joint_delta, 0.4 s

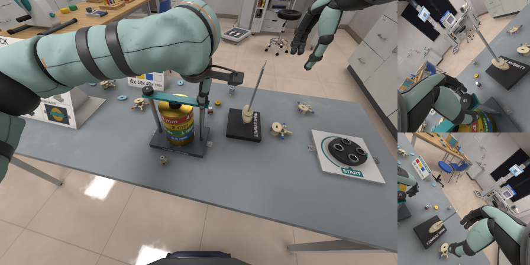R joints 136 82 -85 114 123 -98 92, 516 -200 341, 0 0 -100, 100 -1 0, 44, tips 13 11 105, 18 68 105, 3 68 105. L joints 108 41 -65 103 100 -109 110, 544 -14 215, -1 1 -100, -98 17 1, 45, tips 13 -10 104, 18 -68 105, 3 -67 105. Torso joints 138. Base. Head 0 36. Camera 221 -1 478, 62 0 -79, 0 -100 0

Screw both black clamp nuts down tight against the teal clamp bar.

R500497500499499501502500t500500500m500500500 L499504501502501500498501t500500500i500500500m500500500 B500500500
